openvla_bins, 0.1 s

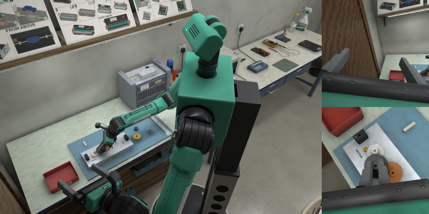R -354 238 1494, -56 68 48, -17 -66 74, 12. L -242 205 751, -81 -35 48, 56 -19 80, 110. Base. Camera 1278, 2 -75 -66

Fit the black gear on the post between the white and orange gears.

127 130 129 128 128 128 0 128 128 128 128 128 128 255 128 128 128
